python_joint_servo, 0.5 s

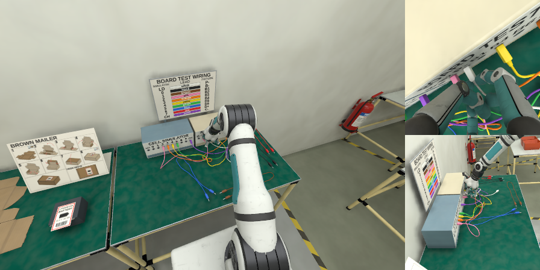R joints 14 54 82 25 16 144, 781 -146 937, 49 0 -87, -87 0 -49, 39, tips 0 28 100, 10 6 140, 16 22 109, -16 22 108, -10 6 140. Torso joints 780. Base. Camera 18 159 1732, 69 -24 -68, -32 -95 0
arm.servo_j([0.239, 0.944, 1.439, 0.430, 0.279, 2.517])
arm.gripper.move(0.039)
arm.move_thumb(0.000, 0.028, 0.100)
arm.move_index(0.010, 0.006, 0.140)
arm.move_middle(0.016, 0.022, 0.109)
arm.move_ring(-0.016, 0.022, 0.108)
arm.move_little(-0.010, 0.006, 0.140)
torso.move(0.780)
base.move(0.000, 0.000, 0.000)

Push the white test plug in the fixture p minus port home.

arm.servo_j([0.245, 0.915, 1.500, 0.509, 0.245, 2.433])
arm.move_thumb(0.000, 0.029, 0.100)
arm.move_index(0.001, -0.002, 0.137)
arm.move_little(-0.001, -0.002, 0.137)
